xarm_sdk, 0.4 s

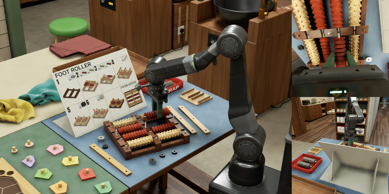R 483 48 91, 0 0 -100, 87 -49 0, 37. Base. Camera -529 1541 1168, 51 -71 -48, -81 -58 -1
arm.set_servo_cartesian([483.2, 47.8, 91.3, 180.0, -0.3, 60.4])
arm.set_gripper_position(284)
base.move(0.0, 0.0, 0.0)

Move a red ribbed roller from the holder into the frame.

arm.set_servo_cartesian([483.4, 47.5, 58.8, 180.0, -0.3, 60.5])
arm.set_gripper_position(206)
base.move(-0.2, 0.1, 0.0)
